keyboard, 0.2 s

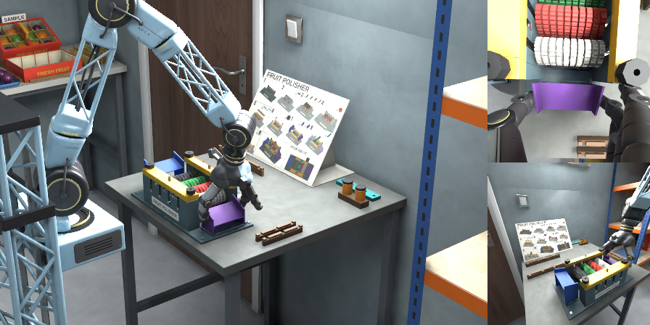R -57 1037 2051, -16 96 23, 81 -1 59, 106, tips 0 -68 176, 30 98 176, 0 62 178, -30 102 174. Base. Camera 1104, 0 40 92, 100 0 0

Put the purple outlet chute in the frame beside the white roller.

> x14 thumb 0 -11 0 index 0 1 0 middle 0 16 1 ring 0 -5 2
